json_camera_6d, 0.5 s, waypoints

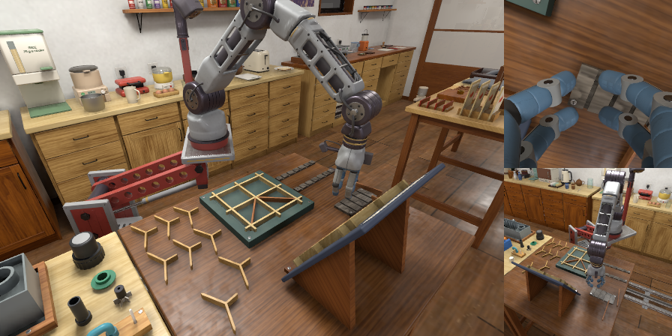R 272 65 803, 0 85 53, 49 -46 74, 19, tips 19 -18 147, 18 17 146, -18 18 146, -18 -17 146. Base. Camera 1335, -2 -86 -50
{"arm": {"position": [0.272, 0.065, 0.803], "rotation": [-0.873, -0.256, 0.415, 0.487, -0.460, 0.742], "gripper": 0.019, "thumb": [0.019, -0.018, 0.147], "index": [0.018, 0.017, 0.146], "middle": [-0.018, 0.018, 0.146], "ring": [-0.018, -0.017, 0.146]}, "base": [0.000, 0.000, 0.000]}

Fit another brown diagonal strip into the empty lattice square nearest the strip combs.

{"arm": {"position": [0.402, 0.079, 0.803], "rotation": [-0.703, -0.379, 0.602, 0.711, -0.377, 0.593], "gripper": 0.019, "thumb": [0.019, -0.018, 0.147], "index": [0.018, 0.018, 0.147], "middle": [-0.018, 0.018, 0.146], "ring": [-0.018, -0.018, 0.146]}, "base": [0.000, 0.000, 0.000]}
